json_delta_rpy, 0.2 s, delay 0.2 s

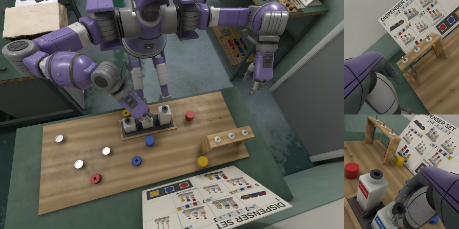R 469 -104 145, -8 16 -98, 87 50 2, 21, tips 15 29 124, 23 65 125, 7 65 125, -10 41 61. L 485 318 240, 0 0 -100, -98 17 0, 32, tips 15 -14 125, 15 -79 125, 7 -44 74, -10 -40 66. Base. Camera 769 -112 766, -39 17 -90, 26 96 7

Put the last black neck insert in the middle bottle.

{"right": {"position": {"x": -1.3, "y": 1.7, "z": -1.1}, "rotation": {"roll": -2.7, "pitch": -1.5, "yaw": 0.2}, "grip": 0.06}}
